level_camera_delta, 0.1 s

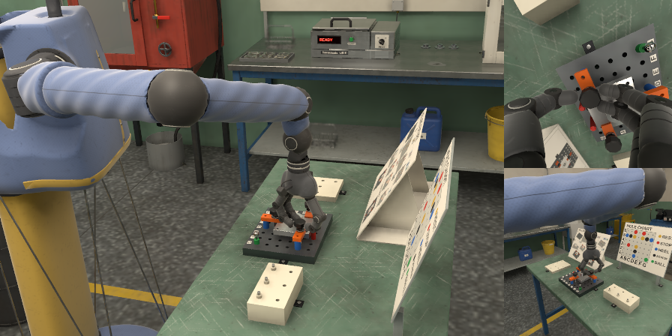R 84 867 1482, 1 100 0, -70 1 72, 31, tips 0 -27 158, 15 26 160, -15 26 160. Base. Camera 945, -3 42 91, 100 6 0

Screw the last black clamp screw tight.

R500500500499453500499t500500499i500500500m500499500 B500500500
